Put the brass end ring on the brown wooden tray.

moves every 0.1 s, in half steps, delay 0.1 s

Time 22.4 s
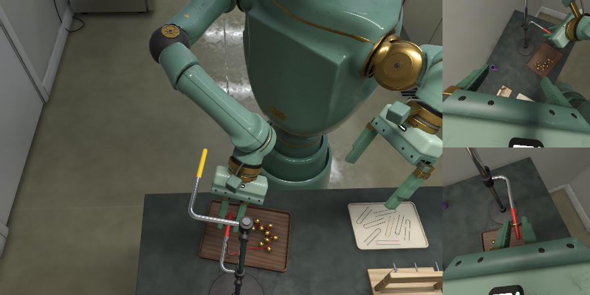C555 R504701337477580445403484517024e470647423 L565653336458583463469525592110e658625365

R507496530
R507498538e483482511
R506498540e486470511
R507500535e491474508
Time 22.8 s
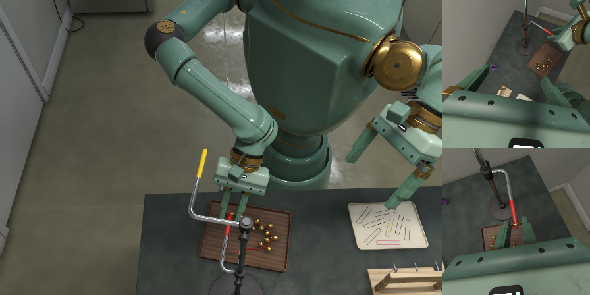C555 R505700343477580444403484517024e467645425 L565653336458583463469525592110e658625365

R504500527
R503500514
hold
hold
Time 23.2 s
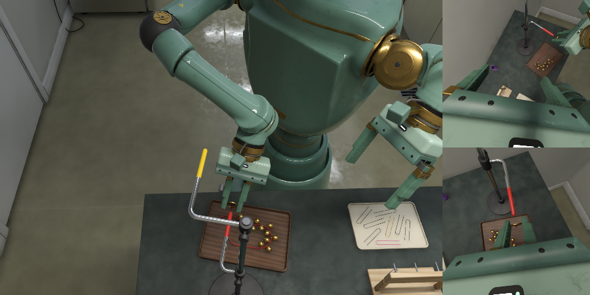C555 R506701349477580445403484517024e465641427 L565653336458583463469525592110e658625365

hold
hold
hold
hold
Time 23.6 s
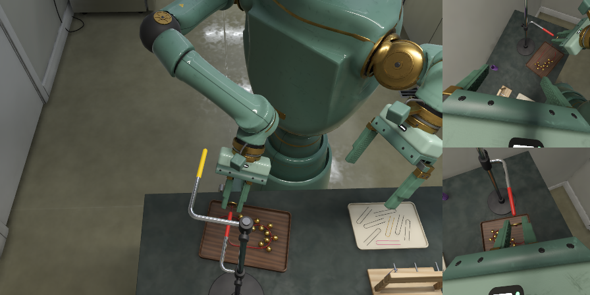C555 R506701349477580445403484517024e465641427 L565653336458583463469525592110e658625365

hold
R500516508499500499500
R499534516499500496500
R494552520497500494500
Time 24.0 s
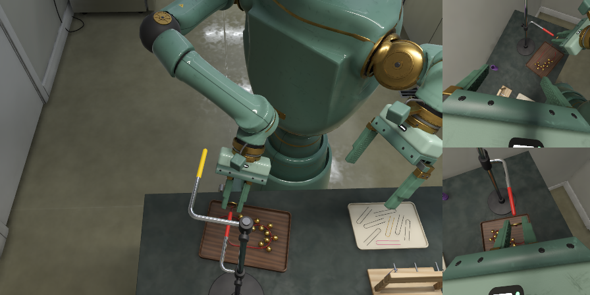C555 R506702349477580445403485517024e465642427 L565653336458583463469525592110e658625365

R490562521497498494500e479532513
R487572524499498493500e480530514
R486576523499498490500e476538518
R487578521497498492500e477554523
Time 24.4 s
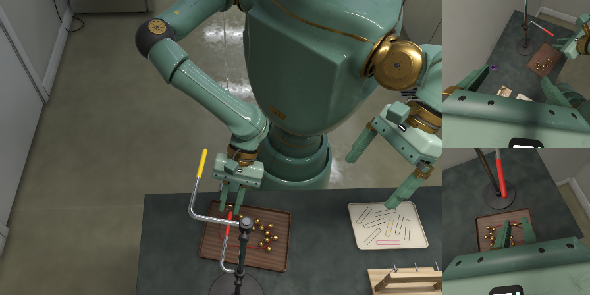C555 R504714353481580443402489517024e461649429 L565653336458583463469525592110e658625365

R487580521497498492500e480562523
R491576517497498492500e486560523
R493574513497498492500e491558520
R497566508497498494500e497548514
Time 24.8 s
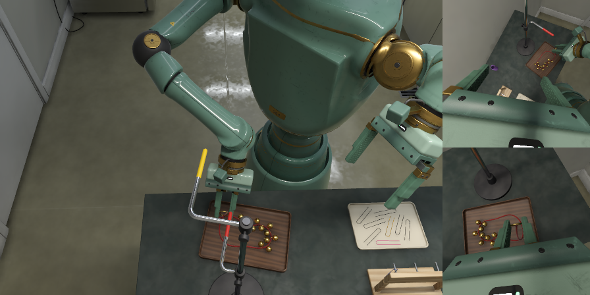C555 R502731357488580442401496516024e457661434 L565653336458583463469525592110e658625365

R499558507499498496500e504532504
R501546504e511510494
R501536501499500499500e514496489
R503526500e513494487
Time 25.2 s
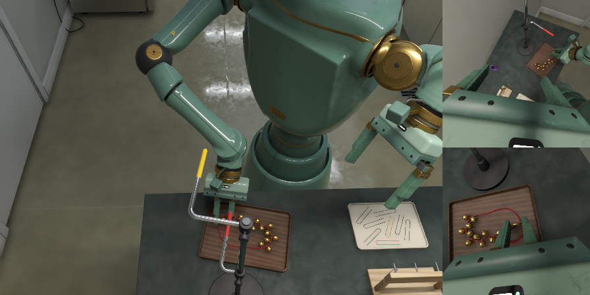C555 R501744358491580440401500514024e458668435 L565652336458583463469525592110e658625365

R503518500e509496489
Re506496494
hold
hold
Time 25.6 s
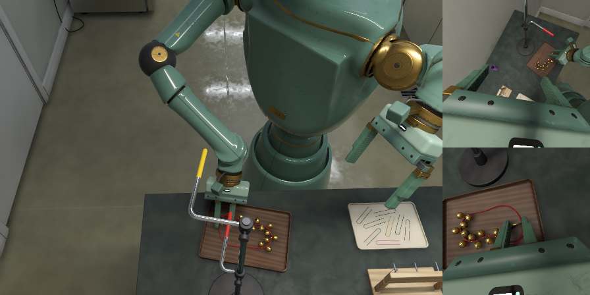C555 R502747358491579440401500515024e460666433 L565653337458583463469525592110e658625365

hold
R500500500500500500500
hold
hold
hold
R500500500
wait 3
R500500500500500500511
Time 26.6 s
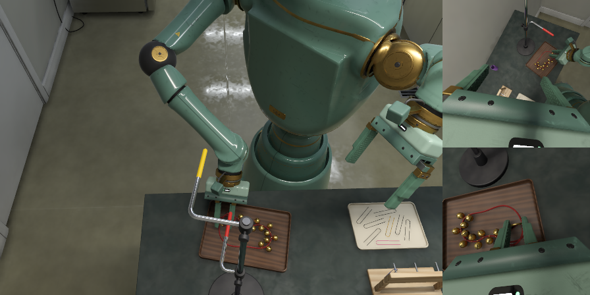C555 R502747358491579440401500515024e460666433 L565653336458583463469525592110e658625365

hold
hold
R503490508
R503476520501500499525e490476501
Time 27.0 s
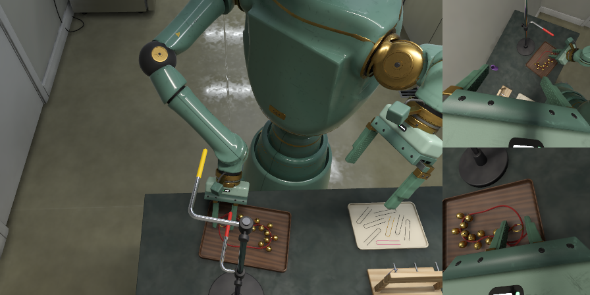C555 R502747358491579440401500515035e460666433 L565653336458583463469525592110e658625365

R504458533e486450500
R507442547500500500525e482428501
R510436555e487422501
R510438558501500501525e492420503
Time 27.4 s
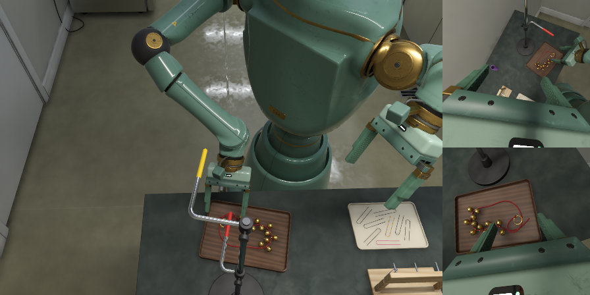C555 R503738366491579440401500515085e457657433 L565653336458583463469525592110e658625365

R510446552e497428503
R507460544e500442503
R504474530e501460501
Re500480500
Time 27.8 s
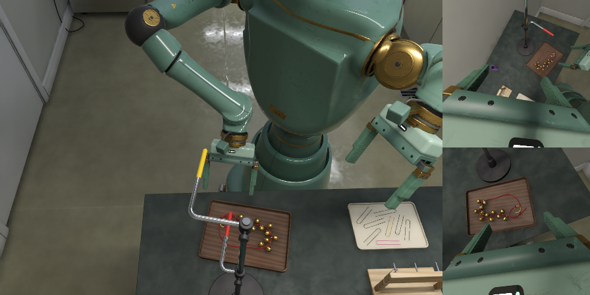C555 R504728376491580440401500514110e456643434 L565653336458583463469525592110e658625365

hold
hold
hold
hold
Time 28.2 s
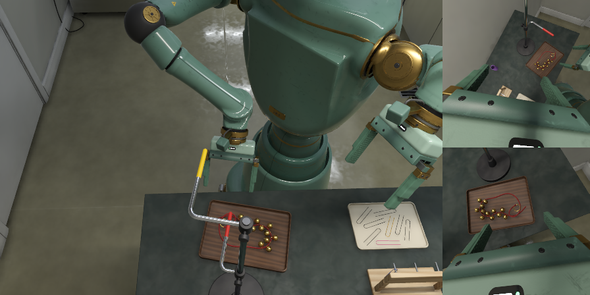C555 R505727377491580440401500515110e456640434 L565653336458583463469525592110e658625365

hold
hold
hold
hold
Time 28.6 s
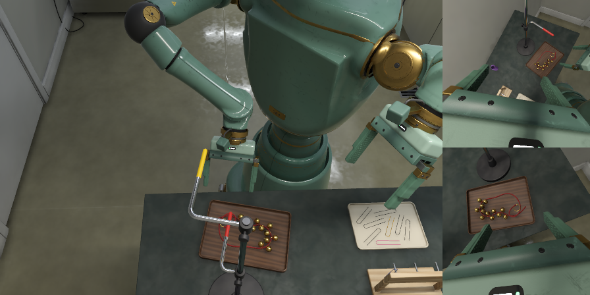C555 R505727377491580440401500514110e456640434 L565653336458583463469525592110e658625365

hold
hold
hold
hold
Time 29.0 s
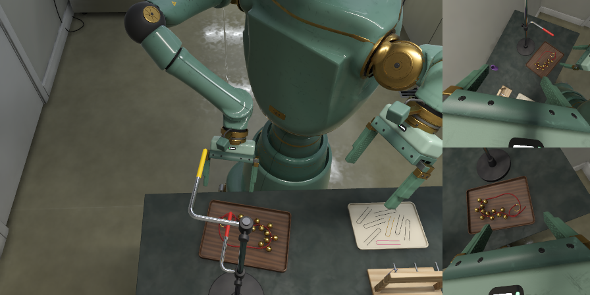C555 R505727377491580440401500514110e456640434 L565653336458583463469525592110e658625365

done
